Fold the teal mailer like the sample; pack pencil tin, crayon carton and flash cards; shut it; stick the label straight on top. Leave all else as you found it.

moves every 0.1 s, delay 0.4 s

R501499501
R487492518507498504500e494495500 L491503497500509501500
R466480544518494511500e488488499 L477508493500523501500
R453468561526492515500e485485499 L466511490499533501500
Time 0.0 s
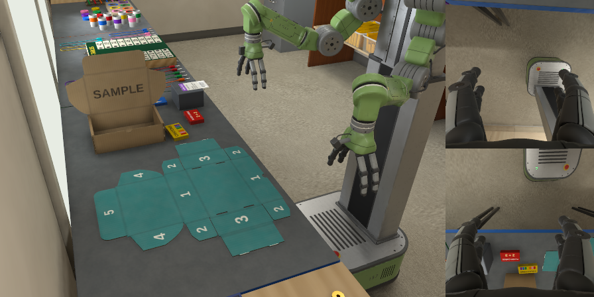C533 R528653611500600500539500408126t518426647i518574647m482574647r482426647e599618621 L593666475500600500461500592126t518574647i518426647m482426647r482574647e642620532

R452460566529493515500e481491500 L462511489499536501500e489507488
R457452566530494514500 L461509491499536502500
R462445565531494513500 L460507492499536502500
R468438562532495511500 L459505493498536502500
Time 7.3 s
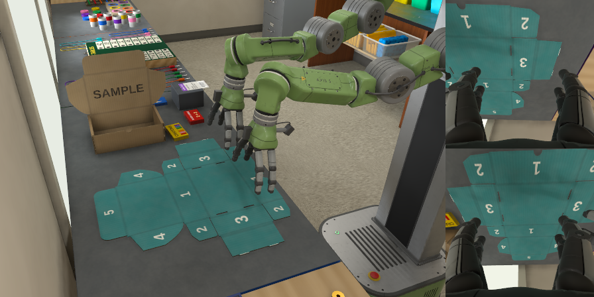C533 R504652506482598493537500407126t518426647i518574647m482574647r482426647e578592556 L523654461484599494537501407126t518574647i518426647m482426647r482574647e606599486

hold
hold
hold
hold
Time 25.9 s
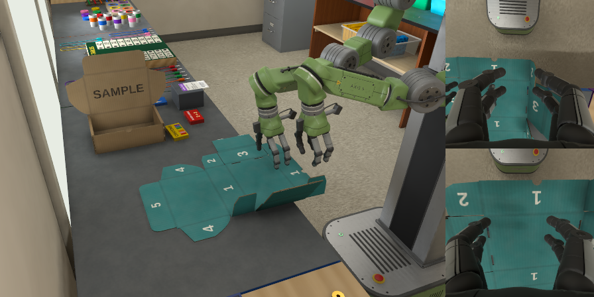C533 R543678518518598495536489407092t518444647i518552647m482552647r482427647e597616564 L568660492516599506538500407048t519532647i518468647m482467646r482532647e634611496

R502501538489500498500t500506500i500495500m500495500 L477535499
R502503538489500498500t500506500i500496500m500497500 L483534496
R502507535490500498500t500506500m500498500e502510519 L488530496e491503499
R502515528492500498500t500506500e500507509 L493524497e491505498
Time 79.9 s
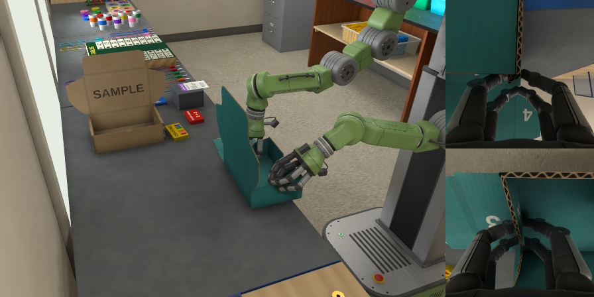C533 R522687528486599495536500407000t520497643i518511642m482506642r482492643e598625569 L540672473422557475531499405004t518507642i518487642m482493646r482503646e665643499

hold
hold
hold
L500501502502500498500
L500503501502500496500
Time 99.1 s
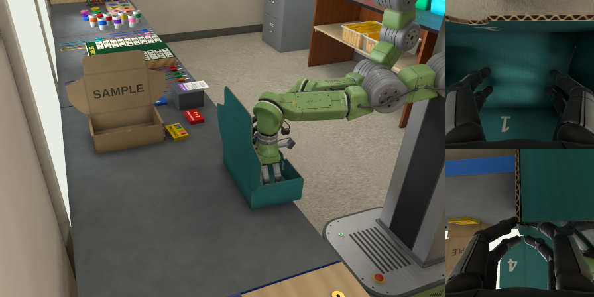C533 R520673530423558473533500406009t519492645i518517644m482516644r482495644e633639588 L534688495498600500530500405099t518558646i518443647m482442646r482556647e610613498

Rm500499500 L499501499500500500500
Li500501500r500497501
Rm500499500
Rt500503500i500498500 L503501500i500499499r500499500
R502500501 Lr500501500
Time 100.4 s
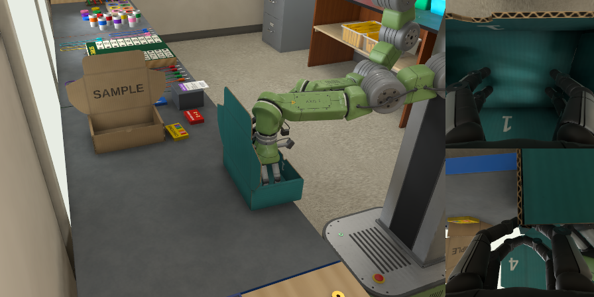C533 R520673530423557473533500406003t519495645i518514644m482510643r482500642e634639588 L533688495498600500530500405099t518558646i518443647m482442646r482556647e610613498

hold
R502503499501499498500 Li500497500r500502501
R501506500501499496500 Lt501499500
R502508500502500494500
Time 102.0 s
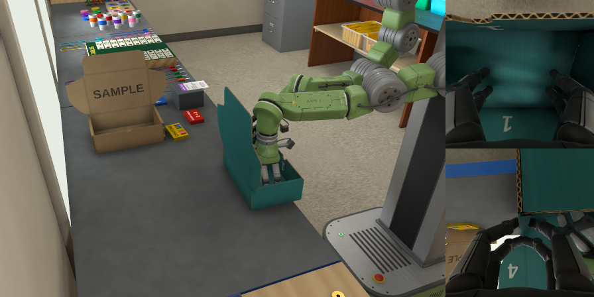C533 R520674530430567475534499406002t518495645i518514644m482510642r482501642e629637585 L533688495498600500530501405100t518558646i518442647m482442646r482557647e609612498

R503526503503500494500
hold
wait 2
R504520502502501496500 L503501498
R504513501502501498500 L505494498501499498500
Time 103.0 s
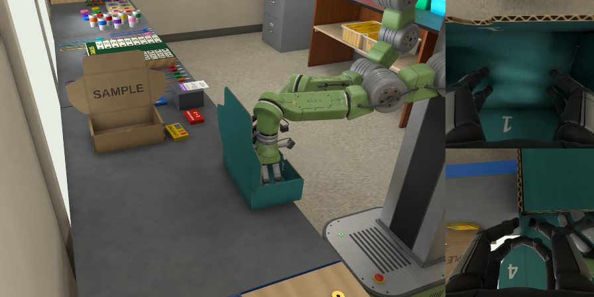C533 R520674530430567475534499406002t518495645i518514644m482510642r482501642e629637585 L534688495498600500530500405102t518558646i518439647m482442646r482560647e610613498

R470501488500497499500 L474458490500497500500r500498500
R471501489500497499500 L476460489500497499500
R483501494 L488465485
L501473483
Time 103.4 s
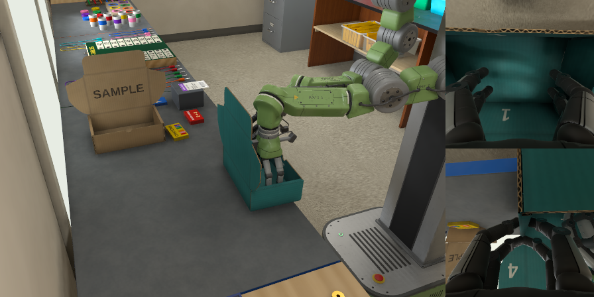C533 R519674529429566476533500406002t518496644i518515644m482510643r482501642e628637585 L534680493500600500533500405102t518558646i518440647m482442646r482560647e611611497

L507485488
hold
R501501500
hold
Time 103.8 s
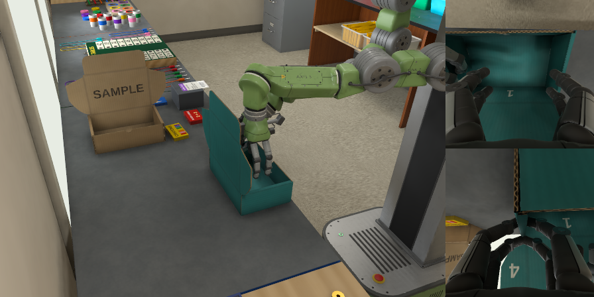C533 R507674524431567473536500407002t518496644i518514644m482510643r482501642e618635580 L524664488500600500536500407100t518558646i518441646m482442646r482559647e601595494

hold
hold
Rt500515492i500478490m500481491r500518489 L507496486499500504500
Rt500501500i500499500m500499500r500501500 L513493473497500508500
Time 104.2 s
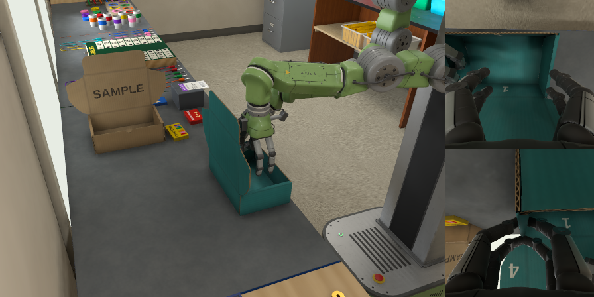C533 R508674524431567473536500407002t518496644i518515645m482510643r482501642e618635580 L526660485500600500536500407100t518558646i518441646m482442646r482559647e602595493

Rt500499500i500501500m500501500r500499500 L517491467497500509500
R502499500501500499500t500498500i500501500 L515491469497500508500
R503488501503500494500t500498499i500501499m500502500r500499499 L509494480498500505500
R504475502504500489500t500498499i500501499m500502500r500499499
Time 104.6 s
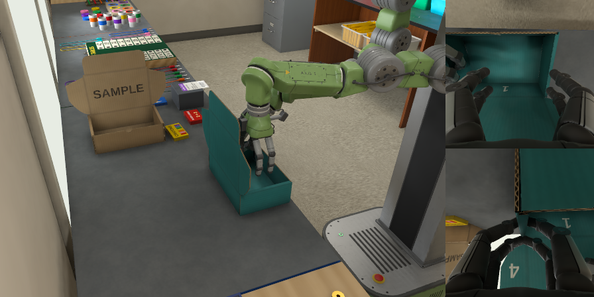C533 R508674524431567473536500407003t518496644i518515645m482510643r482501642e618635580 L526659483498600500536500407100t518558646i518441646m482442646r482559647e604596492

R504466502505500486500t500487500i500509500m500510501r500486502
R506468502505500486500t501481501i500515501m500517502r500478503 L501500501
R504478502504500491500t501478502i500520502m500522503r500473504
R502490501t500485501i500514501r500480502
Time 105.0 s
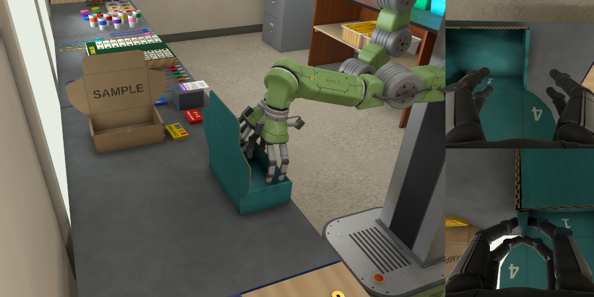C533 R508673525433570474536500407008t518493645i518518645m482512643r482498642e617634579 L531656471487599496536501407100t518558646i518441646m482442646r482559647e615605488

Rt500492501i500506501m500508501r500487501
Ri500499500m500501500
Ri500497500m500498500
Ri500497500
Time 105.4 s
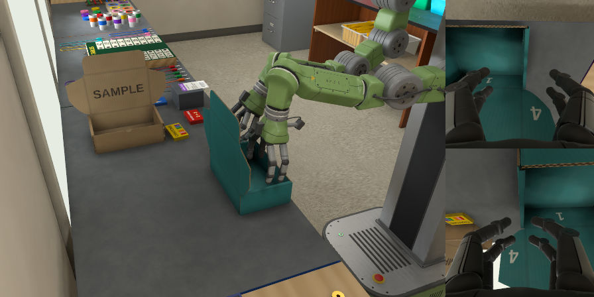C533 R510661525446581479537500407038t518475646i518530646m482527645r482480645e611626576 L531656471487599496536500407100t518558646i518441646m482442646r482559647e615605488

R502498501
R503497501
R503497501 L501499500
hold
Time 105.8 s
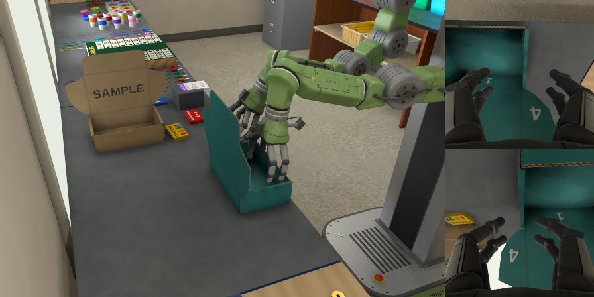C533 R510661525447582480537501407051t518467647i518535647m482534646r482468646e610626575 L531656471487599496536500407100t518558646i518441646m482442646r482559647e615605488

R502499501
hold
hold
R510484514499500501500e498499499 L508475509499500504500t500497500i500504500m500505500r500496500e509503505
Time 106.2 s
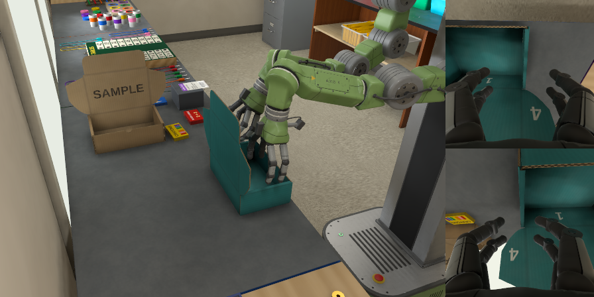C533 R511660526446582479537501407050t518467647i518533647m482533646r482467646e610626575 L531656471487599496536500407100t518558646i518441646m482442646r482559647e615605488

R519468528498500503500e520501516 L516452517498500508500t500491500i500510500m500506500r500491500e509504505
R525460536498500505500 L521440521498500509500t500490500i500511500m500506500r500489500
R526461537499500504500e515500511 L522440521498500509500i500505500m500506500r500495500e521487510
R524462536499500503500 L520441520499500509500t500501500i500504500m500505500r500496500
R521465532499500504500 L518442519499500509500t500502500
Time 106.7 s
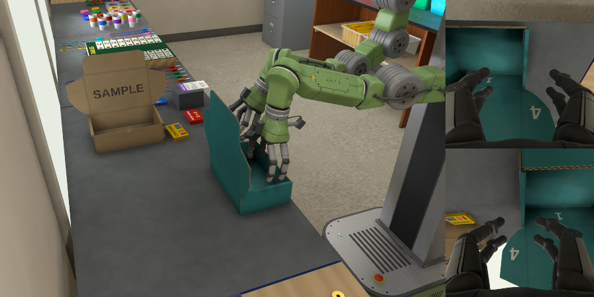C533 R512658528447582479536500407050t518467647i518533647m482533646r482467646e612626577 L532653472486599495536501407099t518557646i518442646m482443646r482558647e616605489

R513478520 L518443518499500508500t500501500
L517445518499500508500t500501500i500502500m500503500r500498500
R501498501 L511464512t500494500i500509500m500510500r500490500e504490505
L505486504t500497500i500500501m500500501r500499500e499497502
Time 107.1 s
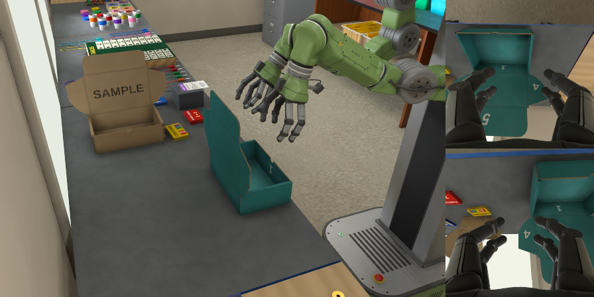C533 R522642543442578477537500407050t518467647i518533647m482533646r482467646e622627584 L540628481472596492536503407081t518548646i518451646m482450646r482549647e626602494

L501498500500500500500i500498500r500501500
Lr500505500
Lm500498500
hold
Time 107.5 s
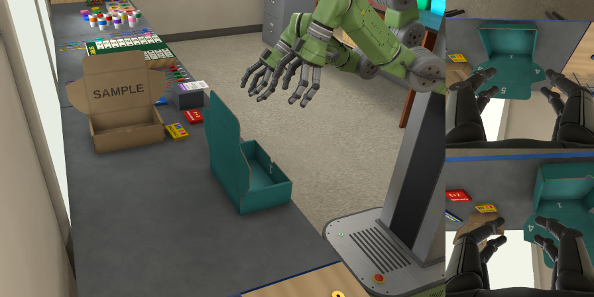C533 R525636548440577477537500407050t518467647i518533647m482533646r482467646e625627586 L545608487462592491535505407079t518550646i518454646m482454646r482546647e631597497

hold
R502499501 L502499500
L502499500
hold
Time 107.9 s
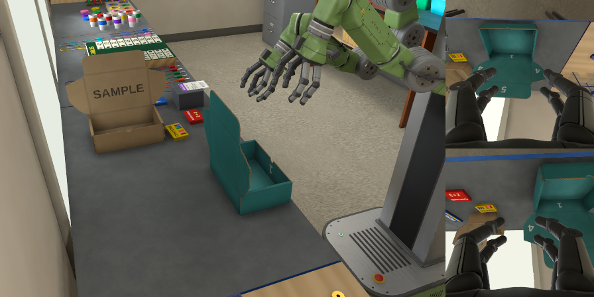C533 R525636548440577477537501407050t518467647i518533647m482533646r482467646e625627586 L545607487462592491535505407078t518547646i518453647m482453647r482547647e631597497

hold
B500499500
B502495500
B504489500
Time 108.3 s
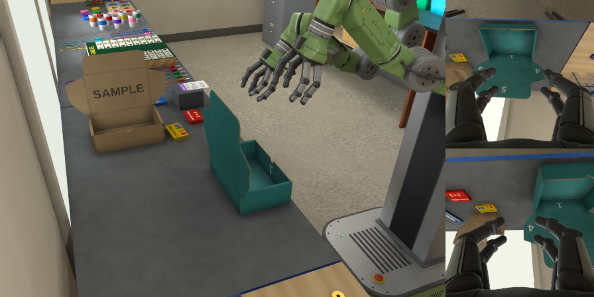C533 R525636548440577477537501407050t518467647i518533647m482533646r482467646e625627586 L546607487462592491535505407079t518547646i518452647m482453647r482547647e631597497

B506482500
B508476500
B511471500
B513466500
B514460500
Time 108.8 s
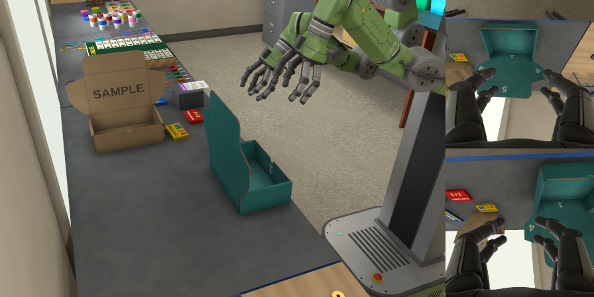C533 R524636549440577477537501407050t518467647i518533647m482533646r482467646e624627588 L545607488461592491535506407079t518547646i518452647m482453647r482547647e629597499

B515455500
B517451500
B519447500
B521443500
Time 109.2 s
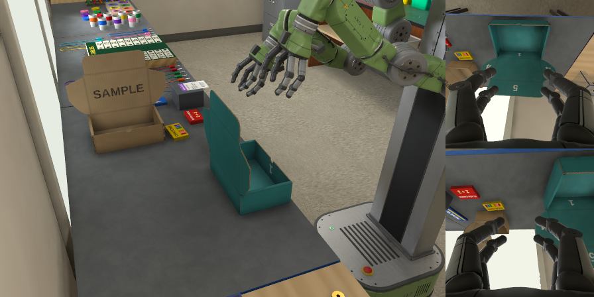C533 R516636559440577477536501407050t518467647i518533647m482533646r482467646e615627597 L536607498462592491535505407079t518547646i518452647m482453647r482547647e621597508

B522440500
B522437500
B523435501
R502499501 B524434501
